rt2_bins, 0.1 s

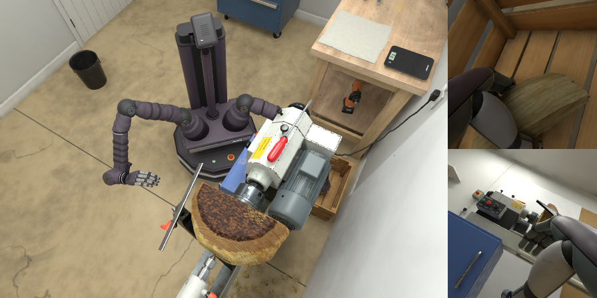R 463 -389 679, 42 84 -34, 17 30 94, 74, tips 15 -2 140, 21 86 141, 4 87 140, -13 87 136, -28 90 121. L 502 627 33, -27 -5 -96, -95 -16 27, 46, tips 16 -2 141, 21 -69 140, 4 -56 138, -12 -61 135, -27 -70 121. Camera 1102 -147 2053, -47 9 -88, 24 97 -3

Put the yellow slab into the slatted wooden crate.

0 128 128 128 128 128 128 89 128 128 128 128 128 128 128 128 128 128 128 128 128 128 128 128 128 129 128 128 128 183 128 133 128 128 124 128 128 128 128 128 128 128 128 126 128
